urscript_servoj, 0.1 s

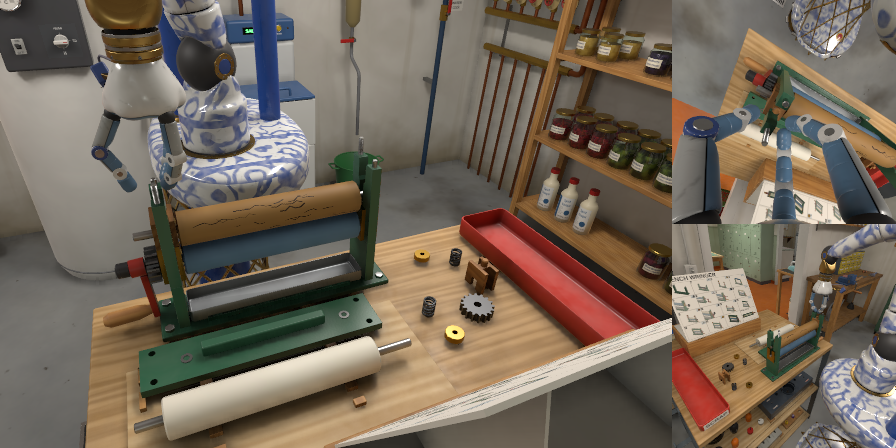R joints 61 11 46 113 -9 60 -100, 418 -124 249, 0 0 -100, 1 100 0, 24, tips 0 -39 147, 9 5 147, -9 5 147. Torso joints 584. Base. Camera 987 -124 519, -77 34 -54, 39 92 2
servoj([1.0561, 0.1909, 0.8025, 1.9643, -0.1588, 1.0526, -1.7414])
rq_move(212)
set_thumb([0.000, -0.039, 0.147])
set_index([0.009, 0.005, 0.147])
set_middle([-0.009, 0.005, 0.147])
set_torso([0.584])
set_base([0.000, 0.000, 0.0000])

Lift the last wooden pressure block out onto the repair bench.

servoj([1.0496, 0.2342, 0.7929, 1.9801, -0.1654, 1.0132, -1.7386])
set_base([0.000, 0.000, 0.0002])
